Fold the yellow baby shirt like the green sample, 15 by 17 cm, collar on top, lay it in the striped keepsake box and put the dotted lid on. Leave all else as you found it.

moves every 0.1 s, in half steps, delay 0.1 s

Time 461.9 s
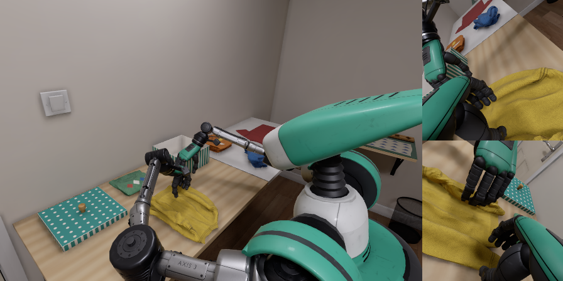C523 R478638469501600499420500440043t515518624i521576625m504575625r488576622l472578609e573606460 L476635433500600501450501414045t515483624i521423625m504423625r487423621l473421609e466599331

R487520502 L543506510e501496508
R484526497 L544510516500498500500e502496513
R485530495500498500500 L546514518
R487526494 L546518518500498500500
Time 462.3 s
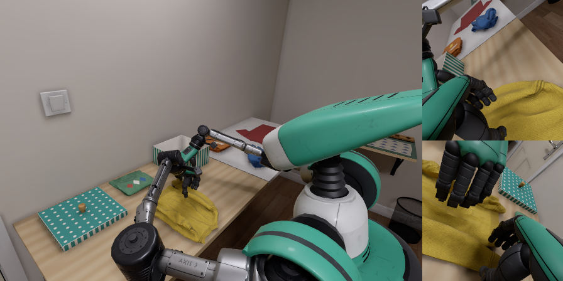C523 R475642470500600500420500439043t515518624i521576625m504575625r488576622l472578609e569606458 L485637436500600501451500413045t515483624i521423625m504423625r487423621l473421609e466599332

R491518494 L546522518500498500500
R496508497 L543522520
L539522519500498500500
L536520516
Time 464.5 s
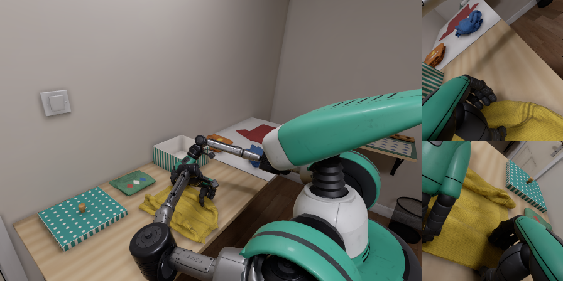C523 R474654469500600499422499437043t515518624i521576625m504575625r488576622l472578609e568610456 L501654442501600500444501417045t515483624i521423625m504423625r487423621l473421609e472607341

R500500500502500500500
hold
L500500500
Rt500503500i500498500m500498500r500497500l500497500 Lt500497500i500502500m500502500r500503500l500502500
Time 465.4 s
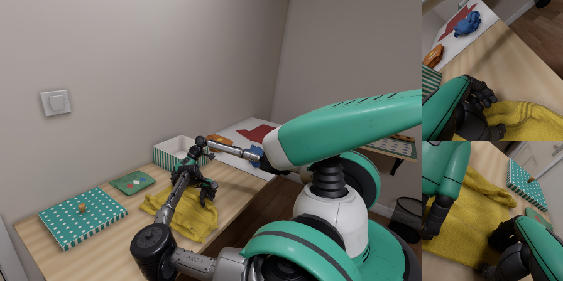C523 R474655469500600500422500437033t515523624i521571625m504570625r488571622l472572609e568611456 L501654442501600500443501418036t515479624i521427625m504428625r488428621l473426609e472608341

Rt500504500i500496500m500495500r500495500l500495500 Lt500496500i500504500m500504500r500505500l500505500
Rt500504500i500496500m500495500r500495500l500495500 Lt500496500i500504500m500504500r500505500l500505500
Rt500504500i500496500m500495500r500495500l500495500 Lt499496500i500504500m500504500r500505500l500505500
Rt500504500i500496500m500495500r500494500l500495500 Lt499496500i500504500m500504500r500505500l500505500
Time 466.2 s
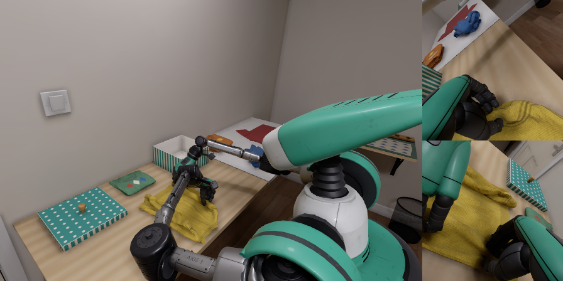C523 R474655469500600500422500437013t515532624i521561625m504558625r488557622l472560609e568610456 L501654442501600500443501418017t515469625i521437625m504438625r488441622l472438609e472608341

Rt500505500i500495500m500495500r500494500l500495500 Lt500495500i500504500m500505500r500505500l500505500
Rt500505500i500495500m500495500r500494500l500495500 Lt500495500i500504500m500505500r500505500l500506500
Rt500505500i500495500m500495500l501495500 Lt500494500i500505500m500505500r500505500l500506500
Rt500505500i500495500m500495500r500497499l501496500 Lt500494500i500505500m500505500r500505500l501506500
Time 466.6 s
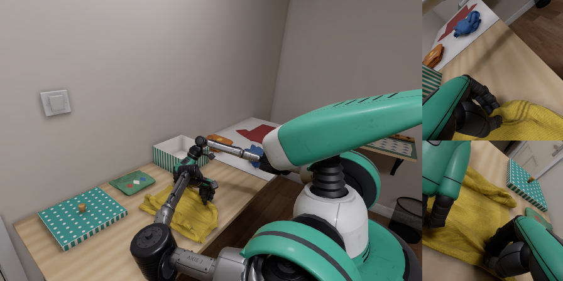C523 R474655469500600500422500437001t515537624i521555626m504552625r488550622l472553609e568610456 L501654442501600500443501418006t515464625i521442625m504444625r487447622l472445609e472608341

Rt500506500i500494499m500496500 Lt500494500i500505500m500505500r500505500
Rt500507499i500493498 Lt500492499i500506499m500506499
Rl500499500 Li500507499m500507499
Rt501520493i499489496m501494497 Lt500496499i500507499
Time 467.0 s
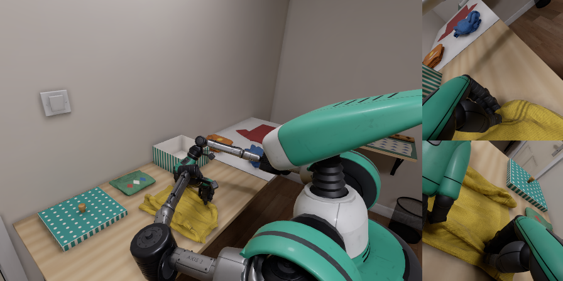C523 R474654469500600500422500437000t516539626i521552626m504548626r488547621l473550609e568610456 L501654442501600500443501418001t515462626i521445626m504447626r487452622l473450609e472608341

Rt503535482i497480491m501490494 Lt501496498i500507498m500503498
Rt506545471i496473486m502487491 Lt501484495i499507497m500506497
Rt506544472m502488492 Lt504465487i498514494m501510495
Rm503489493 Lt506451475i498521489m502514492
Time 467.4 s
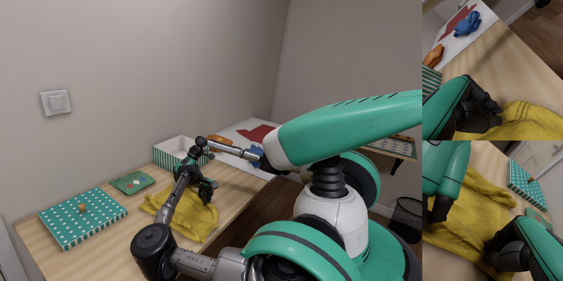C523 R474655469500600500422500437000t516543624i523553626m503546625r488547621l473549609e568610456 L501654442501600500443501418000t514465626i521450625m504449626r487453622l473451609e472608341

Rt506541474 Lt508448471i499523487m502515491
Li500525487m502516491
hold
hold
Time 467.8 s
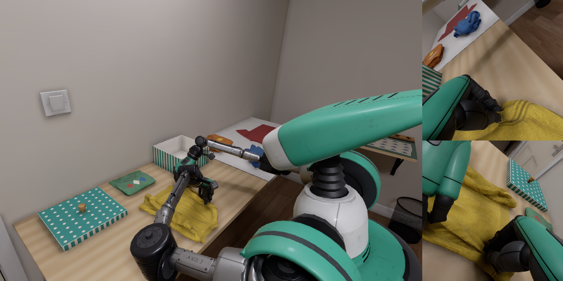C523 R474654469500600500422500437000t516544624i523553627m504546625r488547621l473549609e568610456 L501654442500600500443501418000t514460626i521447626m503449627r487453622l473451609e472608341

hold
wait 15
R500492498 L500494498e498488502
R500484498 L498486498500502500500e498486502
R498476498 L498480498
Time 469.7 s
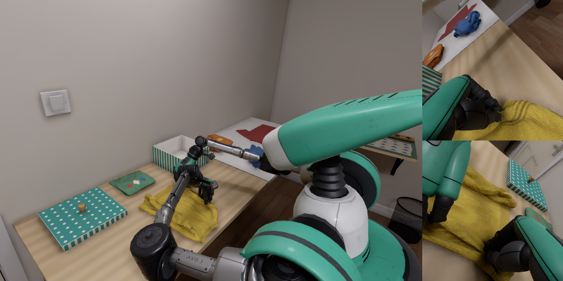C523 R474654469500600500422500437000t516544624i523553627m504546625r488547621l473549609e568610456 L501654442500600500443500418000t515459626i522447626m504448627r487453622l473451609e472607341

R497476495498498498500 L497480493
R492476490 L494480489500498502500
R488480486500498500500 L489482484
R485482481502498500500 L484484477498496500500
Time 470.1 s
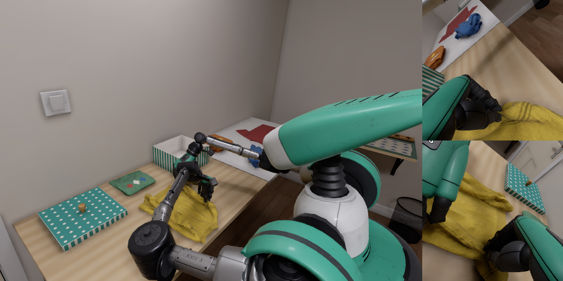C523 R473649468500600499423500437000t516544624i523553626m504546625r488547621l473549609e566608456 L500650441500600500443500418000t515459626i522447626m504448627r487453622l473451609e471605340

R482482475500496500500 L481486472498494500500
R479484472500494500500 L479488468500494500500
R480488474500494500500 L481490470500494500500
R483490481 L486494477500494500500
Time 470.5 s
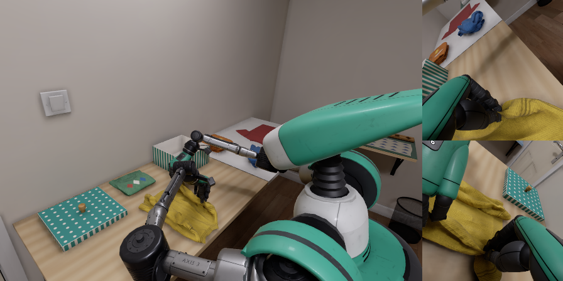C523 R469646463500600500424500435000t516544624i523553626m504546625r488547621l473549609e563606454 L496647436500600500445500416000t515459626i522447626m504448627r487453622l473451609e468604335

R488492488500498500500 L491496484
L495496491
L499498496
hold
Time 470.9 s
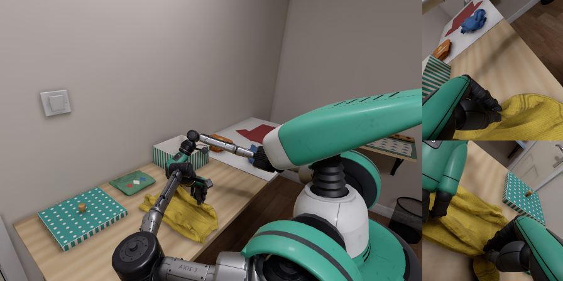C523 R466645460501600500426500433000t516544624i523553626m504546625r488547621l473549609e560605452 L494646432500600500448500415000t515459626i522447626m504448627r487453622l473451609e467604331

hold
hold
R497500495 L498500498500498500500
R494500491 L497500495
R487502483500498500500 L494502489500496498500
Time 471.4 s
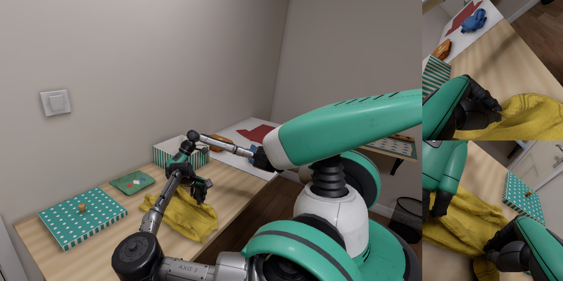C523 R466645460500600500426500433000t516544624i523553626m504546625r488547621l473549609e560605452 L494646432500600500448500414000t515459626i522447626m504448627r487452622l473451609e467604330

R481502478500496502500 L493504484
R479504472500496502500 L489506482500496500500
R477504470502496500500 L489506482500496500500
R475504467502494500500 L489508482500494500500
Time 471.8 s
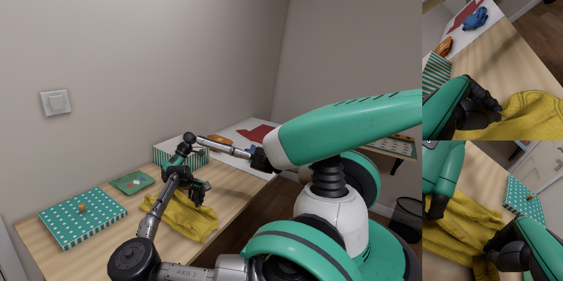C523 R462646455500600499427499431000t516544624i523553626m504546625r488547621l473549609e557605450 L492647429500600500450500413000t515459626i522447626m504448627r487452622l473451609e466604327

R475502469 L489506482500494500500
R477502472500496500500 L489506482500494500500e494494479
R480502474500496500500 L493504484
R485502481 L494504489500498500500
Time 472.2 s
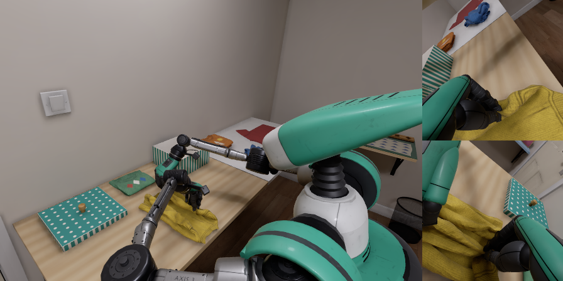C523 R457646450500600500429500429000t516544624i522553626m504546625r488547621l473549609e552604445 L490649426500600500454500411000t515459626i522447626m504448627r487452622l473451609e465604323

R490502488 L495502491500498500500
R495500493
hold
hold
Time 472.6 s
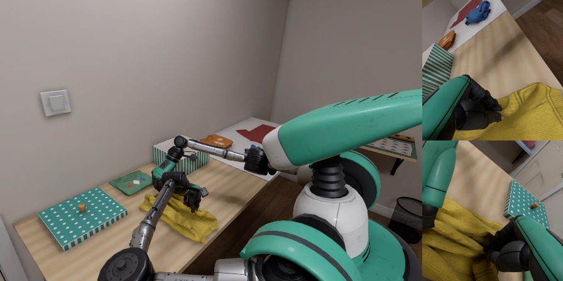C523 R455647446500600500430500428000t516544624i522553626m504546625r488547621l473549609e549603443 L488649424500600500455500411000t515459626i522447626m504448627r487452622l473451609e464604321

hold
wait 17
R498500498500498500500 L500500500502500498500
R498502498 L500500500505500495500
R497504493 L500500498510500492500
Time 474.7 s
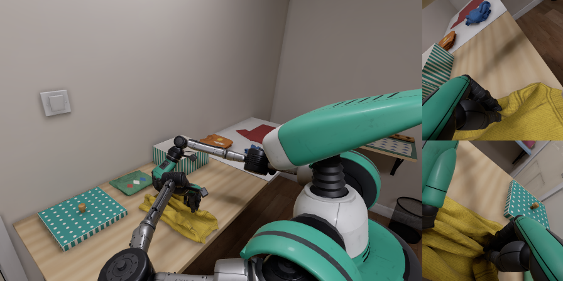C523 R455647446500600500430500428000t516544624i522553626m504546625r488547621l473549609e549603443 L488649424501600501455501411000t515459626i522447626m504448627r487452622l473451609e465604320

R497506491500498500500 L500500498514500490500
R497508491500496500500 L500502500516500489500
R497508493 L498504500519502485500
R499506494 L500502500521502483500
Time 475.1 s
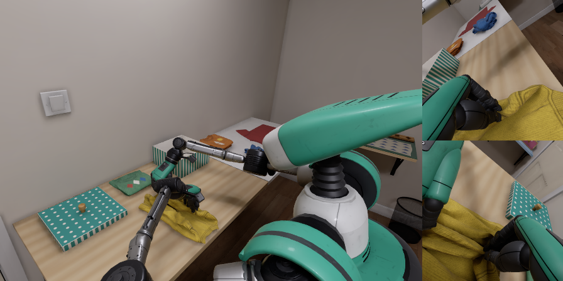C523 R454648445500600500432500427000t516544624i522553626m504546625r488547621l473549609e548603442 L488650424508599509455512411000t515459626i522447626m504448627r487453622l473451609e465608317

R499506494500498500500 L500504500523500484500
R501508496 L500504500523500484500
R501508496500498500500 L500504500521502483500
R501508496 L500502500519502485500
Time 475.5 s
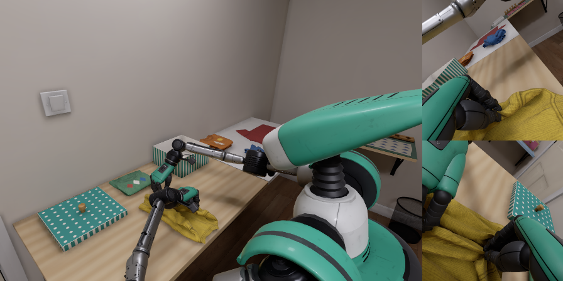C523 R454650444500600500432500426000t516544624i522553626m504546625r488547621l473549609e547604441 L489650425521594526457533416000t515459626i522447626m504448627r487453622l473451609e467614311

R501506496500498500500 L500502500516500489500
R500504498 L500502498512500492500
R500502498 L500502500509500495500
L500500500505500497500
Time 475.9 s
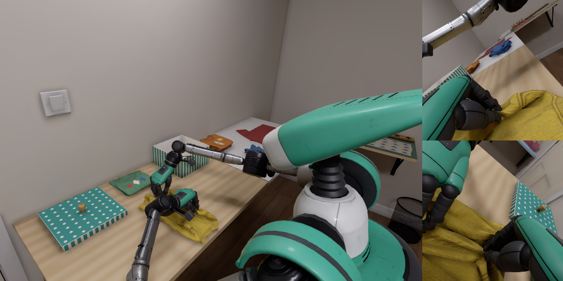C523 R454651443500600500433500426000t516544624i522553626m504546625r488547621l473549609e547604440 L489651425528589535460544420000t515459626i522447626m504448627r487453622l473451609e469620308

hold
hold
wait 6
L502500498
hold
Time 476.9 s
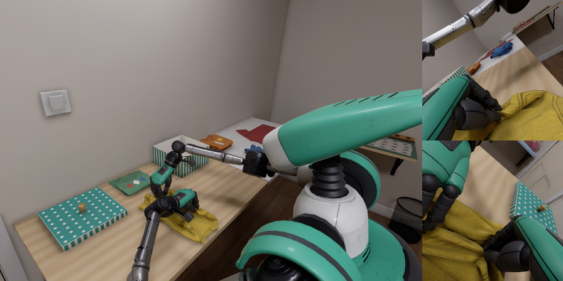C523 R454652443500600500433500426000t516544624i522553626m504546625r488547621l473549609e547605440 L489651426529588536460546420000t515459626i522447626m504448627r487453622l473451609e469621307

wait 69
Rt506540474i496473486 Lt506453473i496526487
Rt504529484i497482492m501496497r499505501l499505501 Lt504466482i497517491m500509493r500495500l498495500
Rt501503496i499502499m500511500r499515501l498511501 Lt501493495i499498499m500495497r500490500l498488501
Rt500484500i499509498m500515500r499518500l499517500 Lt500513499i498486500m500486499r499479502l499481501
Rt499480501i500513499m501520501r501512500l500517500 Lt499517499i496484500m501486499r500484500l500487500
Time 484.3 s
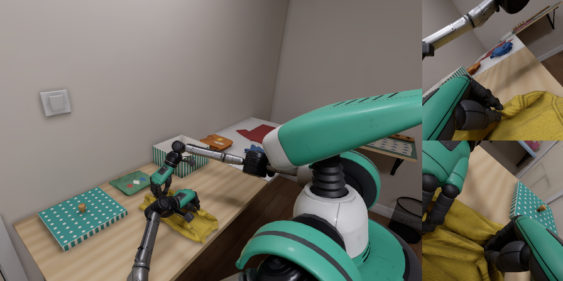C523 R454652443500600500433500426000t516544623i521555627m504549624r487552622l472553610e547605440 L489651425529588536460546421000t516458625i526447626m503447626r487448622l471446610e469621307

Rt499479502i500514499m501515501r501509500l501510499 Lt500520500i497486499m501487500l501494499
Rt499491500i500508500m500507500l501505499 Lt500509500i499495499m500495500l501496499
Rt500499500i500501500m500501500 Lt500502500i499500499m500499500
Lt500498500i500502500
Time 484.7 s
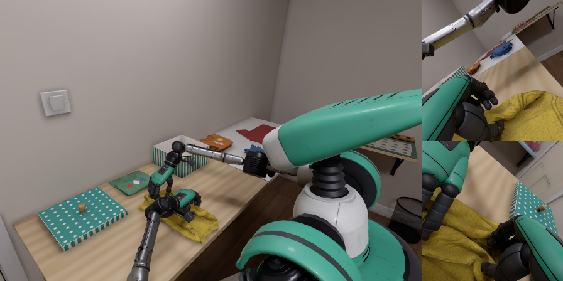C523 R454652443500600500433500426030t515524624i521569625m504568625r488567622l472569609e547604440 L489651425529588536460546421030t515476624i521431625m504431625r487433622l472433609e469621307

Rt500503500i500501500m500501500r500498500l500499500 L500498500
Rt501507499i500498500m500499500r500495500l500496500
R502496498t501511498i500496499m500497499 L500498500502500500500
Rl500497500
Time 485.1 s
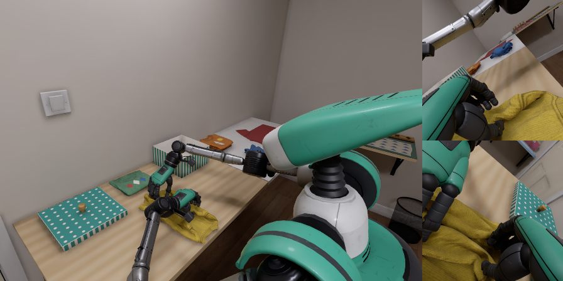C523 R454651443500600500433500426026t515528624i521568625m504568625r488566622l472568609e547604440 L489651425529588536460546420027t515474624i521432625m504432625r487433622l472430609e469621307

R502496500t500495501i500501500m500501500r500504500l500503500 L500498498
R500494500m500502501 L498496498
R500486500 L498494498
R502480500 L497492495
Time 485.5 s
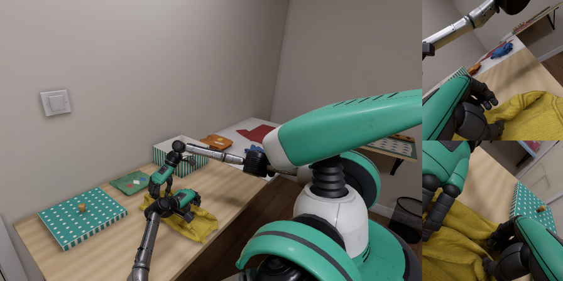C523 R454651443500600500433500426022t516530624i521566625m504567625r488567622l472569609e548605441 L489650425529588537460546421027t515474624i521432625m504432625r487433622l472430609e469621307

R502470502 L495490491498500502500
R504464503 L494486489e491482492
R504464503 L492484486497500504500e492480490
R503472505 L490482486495500503500
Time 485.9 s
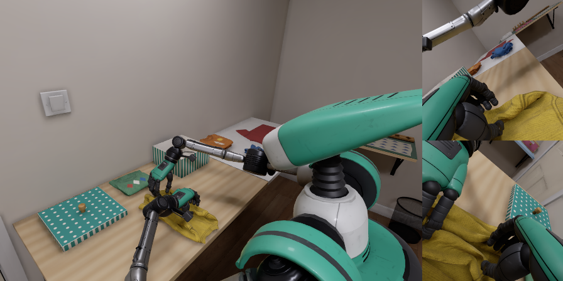C523 R455645444500600500433500426026t515527624i521567625m504567625r488568622l472570609e548603442 L488649424528589536460545420027t515474624i521432625m504432625r487433622l472430609e469619305

R505482507 L489482484495500503500
R510490512 L487480483495500503500
R513492519500502500500e515496517 L481482482495502505500
R516492525 L475480483493502505500
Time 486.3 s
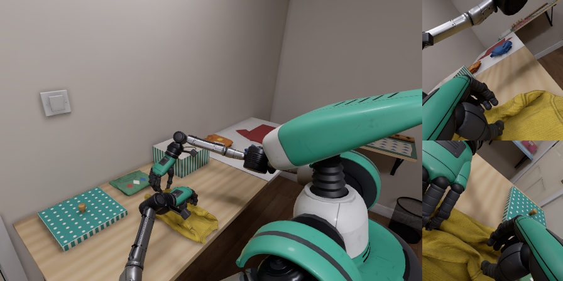C523 R456641445500600500433500426026t515527624i521567625m504567625r488568622l472570609e549601443 L486645420526590534459542419027t515474624i521432625m504432625r487433622l472430609e467616303

R521492532500502502500 L469480482491502506500
R522494534500502500500 L461478481488500508500
R524496537500504500500 L455480480488502510500
R524496537 L451480481486502512500
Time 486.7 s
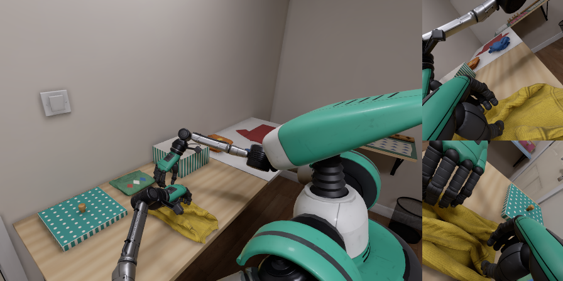C523 R459640450499600500432500427026t515527624i521567625m504567625r488568622l472570609e553601447 L480642417523593529456536418027t515474624i521432625m504432625r487433622l472430609e466612302

R522496534500504500500 L448480483486502512500
R521496532 L448482485486502510500
R517498529500502500500 L449488487488502510500
R514500523500502500500 L453492490490502510500
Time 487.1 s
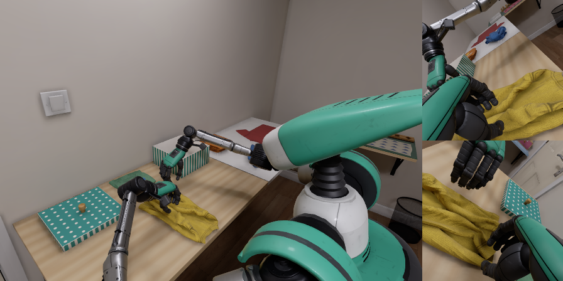C523 R464639459499600500430500429026t515527624i521567625m504567625r488568622l472570609e556602451 L468637413515597519453523415027t515474624i521432625m504432625r487433622l472430609e464607304

R511500518500504500500 L454498496490502508500e495480519
R509502516 L453502500491502506500
R508504514500502500500 L448506507491502506500
R506508511500502500500 L443510510490502508500
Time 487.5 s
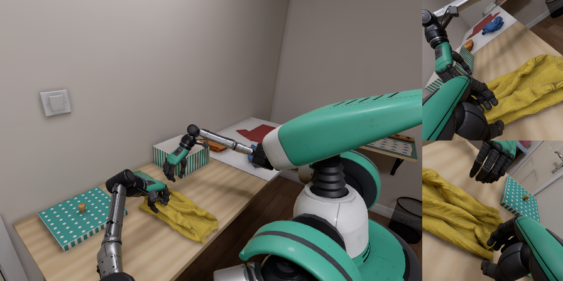C523 R467639463499600500429500430026t515527624i521567625m504567625r488568622l472570609e558602452 L457637412509599512450515415027t515474624i521432625m504432625r487433622l472430609e463604309

R506510511500504500500 L441514514492502509500
R506510511500504500500 L442516516493502507500
R506510509 L444518517493502507500
R506510509500502500500 L446516517493502507500
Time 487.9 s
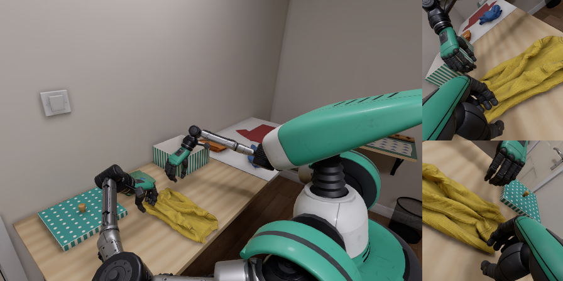C523 R468641465499600500427500432026t515527624i521567625m504567625r488568622l472570609e560603453 L445640414505600506448507415027t515474624i521432625m504432625r487433622l472430609e464602319

R505510507 L453514516495502505500
R503508505500502500500 L461512513495500505500
R502506502500502500500 L472508509
R502502502 L481506507497500504500
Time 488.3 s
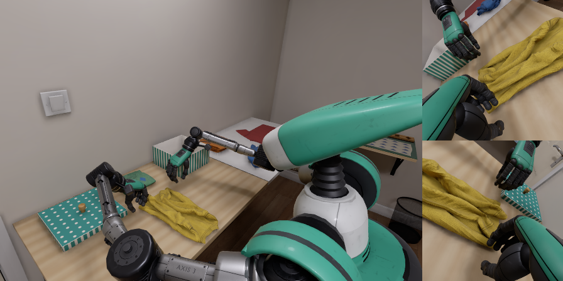C523 R469643467499600500426500432026t515527624i521567625m504567625r488568622l472570609e561604453 L436643417502600502447502415027t515474624i521432625m504432625r487433622l472430609e466600330

hold
hold
hold
hold
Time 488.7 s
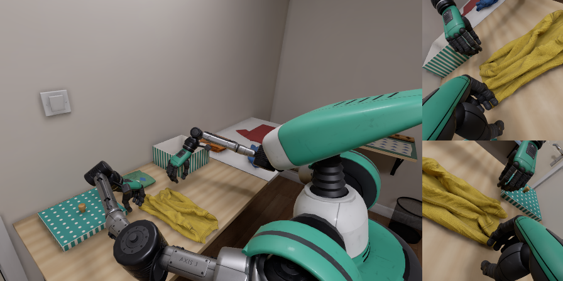C523 R469644467499600500426500433026t515527624i521567625m504567625r488568622l472570609e561604454 L433644418500600500447500415027t515474624i521432625m504432625r487433622l472430609e467599334

hold
R500504500 L500504500
R500510500 L500510500
R500520498 L502518500
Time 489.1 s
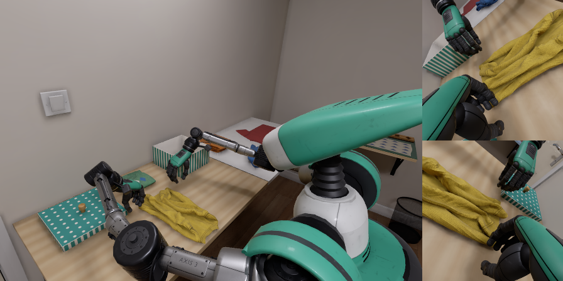C523 R469645467499600500426500433026t515527624i521567625m504567625r488568622l472570609e561604453 L432645418500600500447500415027t515474624i521432625m504432625r487433622l472430609e467599334

R500524498500498498500 L502522500
R503528496 L502526500
R503526496500498500500 L502526500
R500524498500496500500 L502522500
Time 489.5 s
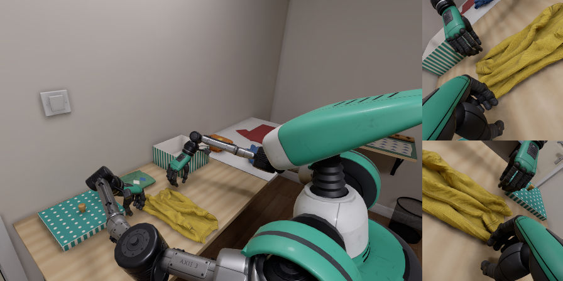C523 R469650467500600500427500432026t515527624i521567625m504567625r488568622l472570609e560606453 L433650418500600500447500415027t515474624i521432625m504432625r487433622l472430609e468601334

R498516498 L502514502
R497508493500498500500 L503510505
R497504493500498500500 L505506505
R495502491 L508502510
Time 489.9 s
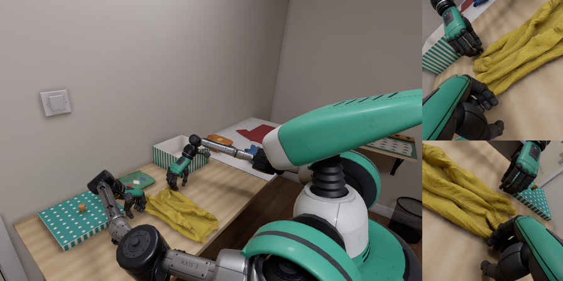C523 R469653466500600500428500431026t515527624i521567625m504567625r488568622l472570609e560607452 L433653419500600500447500415027t515474624i521432625m504432625r487433622l472430609e468602335

R494500491500498500500 L510500510
R492500488 L510500512
R492500488500498500500 L508498512
R490500486500498500500 L510498512
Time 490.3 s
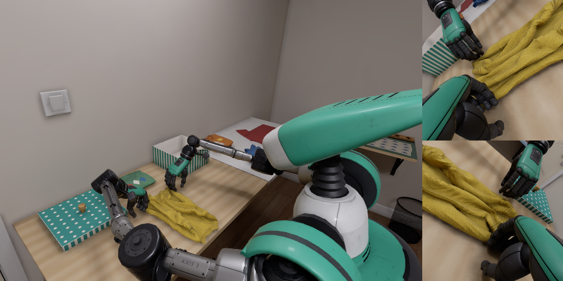C523 R467653464500600500429500430026t515527624i521567625m504567625r488568622l472570609e558607450 L435653421500600500447500415027t515474624i521432625m504432625r487433622l472430609e469603336

R490498486 L512498514e501492506
R488498486 L512500514
R490498486500498500500 L510498512
R490498486 L510498512
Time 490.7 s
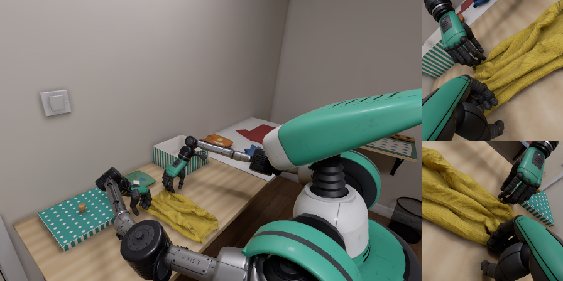C523 R465653461500600500430500429026t515527624i521567625m504567625r488568622l472570609e556607449 L437653424500600500447500415027t515474624i521432625m504432625r487433622l472430609e469602338

R492500488 L508498510
R494500491 L505498507
L503500505
hold
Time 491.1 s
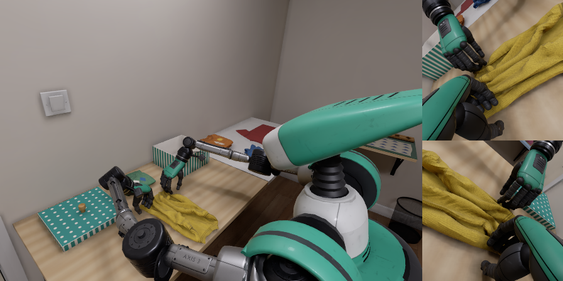C523 R464653459501600500430500428026t515527624i521567625m504567625r488568622l472570609e554606448 L439653426500600500447500415027t515474624i521432625m504432625r487433622l472430609e470602339

L502498500
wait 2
L500500500
hold
R500500498 L502502500
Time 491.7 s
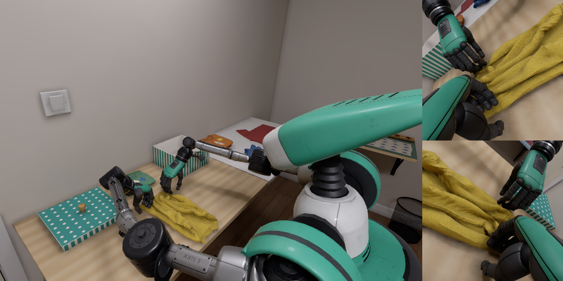C523 R463653459500600500430500428026t515527624i521567625m504567625r488568622l472570609e554606447 L439653426500600500447500415027t515474624i521432625m504432625r487433622l472430609e470602339

R498502498 L502502502
R498504498502500502500 L504504503
L504504503
R500502500 L506504503
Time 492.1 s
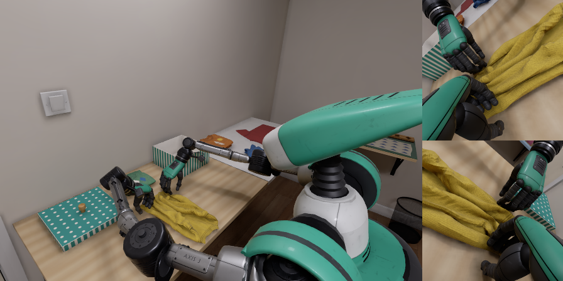C523 R463654459500600500430500428026t515527624i521567625m504567625r488568622l472570609e555607447 L439654427500600500447500415027t515474624i521432625m504432625r487433622l472430609e470602339

L505500507
L507500507
L507498507
L507500507
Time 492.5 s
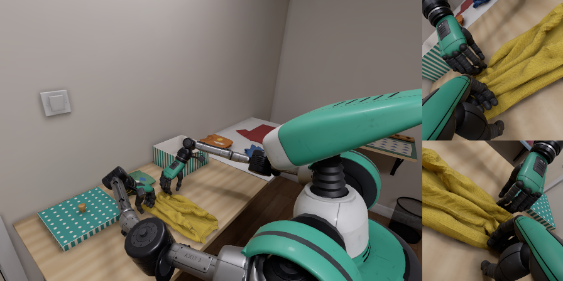C523 R463654459499600500430500428026t515527624i521567625m504567625r488568622l472570609e555607447 L440654428500600500447500415027t515474624i521433625m504432625r487433622l472430609e470602340

L506498509
R500500498i500500501 L505500507
hold
L502500500
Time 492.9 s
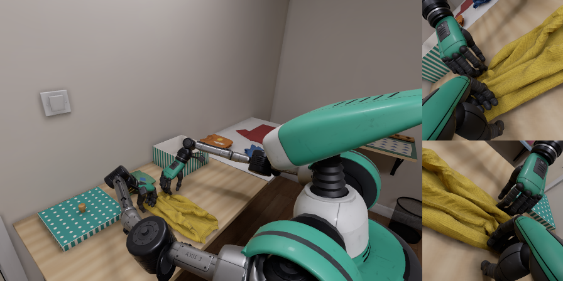C523 R463654458499600500430500428026t515527624i521567626m504567625r488568622l472570609e555607447 L441654429500600500447500415027t515474624i521433625m504432625r487433622l472430609e471602341

hold
Ri500501500
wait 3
R500492500t500499500i500502500m500501500r500501500l500501500 L500492500
R502484500 L500482500
R502474502500498500500i500502499 L500472500
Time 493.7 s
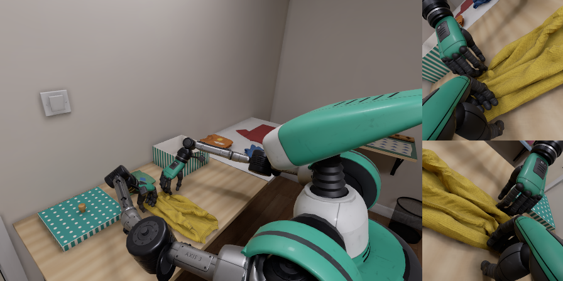C523 R463654458499600500430500428026t515526624i521567626m504567625r488568622l472570609e555607448 L442654429500600500447500415027t515474624i521433625m504432625r487433622l472430609e471602341

R502468502 L500466498
R502464502i500499500e499478506 L498464498
R504466501500500498500e503480509 L499468496
R507466497500504498500i500499500 L497472493500498498500
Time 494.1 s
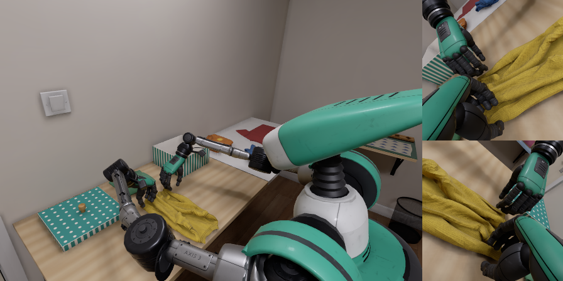C523 R463647459500600501431500428028t515526624i521569625m504568625r488569622l472570609e555604448 L441647429500600500447500415027t515474624i521433625m504432625r487433622l472430609e470600341

R510470492498506500500 L496478489500496498500
R514468488500512500500 L493478483500490500500
R519468483500518500500 L493480472500484500500
R526470478500522500500 L488480463500480500500
